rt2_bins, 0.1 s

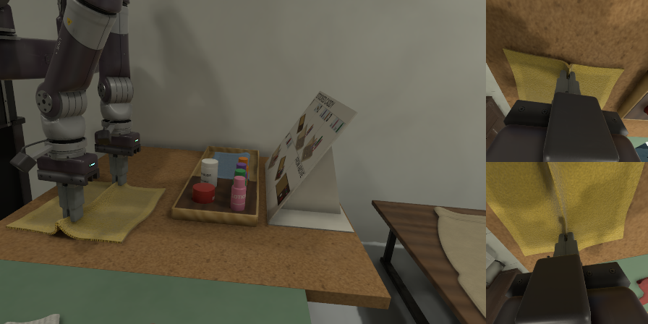R 250 -260 811, 0 0 -100, 99 -10 0, 4. L 264 -69 811, 0 0 -100, 99 -10 0, 4. Base. Camera 591 -828 1134, -2 95 -31, 100 5 8

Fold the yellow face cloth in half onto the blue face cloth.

0 128 128 133 128 128 128 251 128 128 133 128 128 128 249 128 128 128
